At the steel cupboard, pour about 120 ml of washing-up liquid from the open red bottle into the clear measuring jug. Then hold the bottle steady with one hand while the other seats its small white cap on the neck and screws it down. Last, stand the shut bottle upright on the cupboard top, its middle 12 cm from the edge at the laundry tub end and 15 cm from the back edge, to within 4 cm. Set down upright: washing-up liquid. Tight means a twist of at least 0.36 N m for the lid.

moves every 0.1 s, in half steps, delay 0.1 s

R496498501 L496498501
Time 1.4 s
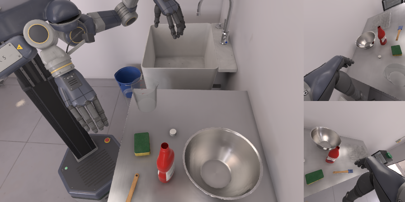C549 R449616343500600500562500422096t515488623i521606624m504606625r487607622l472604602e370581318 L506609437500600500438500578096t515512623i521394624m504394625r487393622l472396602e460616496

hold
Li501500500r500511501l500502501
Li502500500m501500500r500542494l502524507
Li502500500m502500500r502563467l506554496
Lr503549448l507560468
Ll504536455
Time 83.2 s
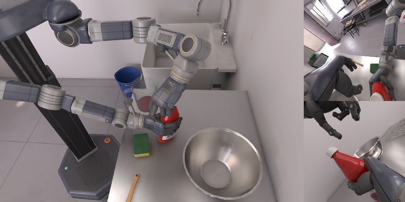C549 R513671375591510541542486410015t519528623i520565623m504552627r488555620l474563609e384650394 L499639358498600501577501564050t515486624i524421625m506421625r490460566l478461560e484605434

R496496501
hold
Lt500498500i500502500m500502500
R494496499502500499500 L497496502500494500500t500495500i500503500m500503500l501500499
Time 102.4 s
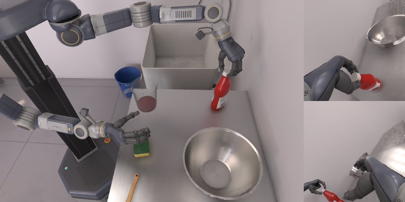C549 R478657361591492541540488409084t515498624i520596626m504597625r488597621l472597606e348675387 L566644409500600500438501578021t515473624i523438625m505436626r490457556l478458550e482603463

Lt500495499i500503499m500503499
Lt500501500i500499500m500499500
Lt500501500i500497500m499498500
L497500500t500502500i499496500m499496500
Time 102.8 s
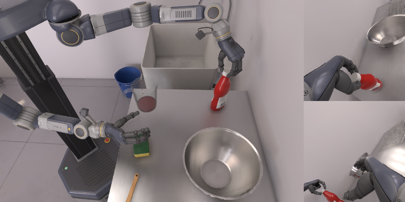C549 R478657361591492541540488409084t515498624i520596626m504597625r488597621l472597606e348675387 L566645409500600500438500578026t515476624i524436625m505434626r490457556l478458550e482603463

Lt500503500i500495500m500495500r500500501
Lt500511499i500487500m500488499r500501502l500501501
Lt500517500i500481500m501482499r500502506l501502505
Lt500513500r500501504l500501504
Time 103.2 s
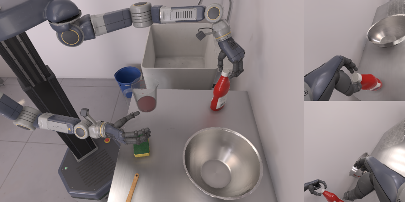C549 R478657361591492541540488409084t515498624i520596626m504597625r488597621l472597606e348675387 L566645409500600500438500578050t515487624i523422626m505421626r490459558l478460552e482603463

Lt500506500i500492500r500501506l501501506
Lm501498500r500501505
Ll501501504
Lr500500502l500500502
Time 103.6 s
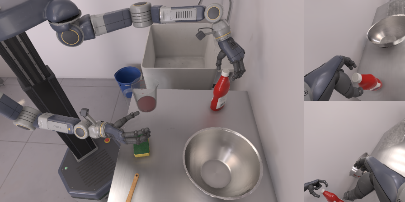C549 R478657361591492541540488409084t515498624i520596626m504597625r488597621l472597606e348675387 L566645409500600500438500578064t515493624i523414626m506413625r490460565l479461559e482603463

hold
hold
hold
L496496501
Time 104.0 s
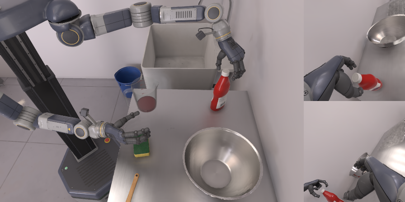C549 R478657361591492541540488409084t515498624i520596626m504597625r488597621l472597606e348675387 L566645409500600500438500578064t515493624i523414626m506413625r490460566l479461560e482603463

L494488502
L491478501
L485466503
L473458504
